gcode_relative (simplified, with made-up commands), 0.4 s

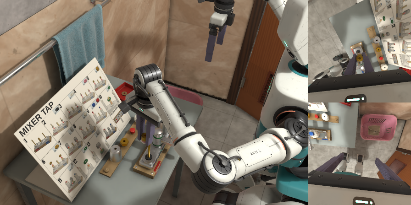R 389 -86 269, 0 0 -100, 0 -100 0, 128. L 456 363 160, 1 1 -100, 98 -21 0, 23. Camera 167 950 942, 30 -66 -69, -89 -45 4

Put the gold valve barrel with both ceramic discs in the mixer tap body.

T2 G91 G1 X-9.7 Y-7.7 Z-4.9 A0.3 B-0.4 C-0.8 S0.0
